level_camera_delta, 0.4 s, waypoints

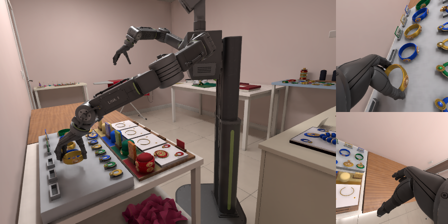R -298 3 1256, 0 100 0, -100 0 2, 81, tips 13 -10 103, 18 89 104, 3 90 105, -11 90 102, -24 88 86. L -367 329 632, 0 100 0, 99 0 -12, 69, tips 13 2 105, 17 -80 105, 3 -80 105, -11 -75 102, -23 -75 92. Base. Camera 378, -1 27 96, 100 5 0

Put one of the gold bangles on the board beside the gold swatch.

R500500501500500500500 L494470651500502500485t501484501i499509501m500505500r500502500l500499500 B500500500
